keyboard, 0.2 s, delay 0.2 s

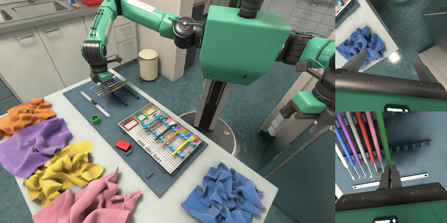R -270 535 622, 1 100 0, 73 0 -69, 4. L 362 347 269, 1 100 0, 100 -1 3, 110. Base. Camera 598, 4 73 68, 100 -5 0

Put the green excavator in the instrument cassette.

R> d33 s34
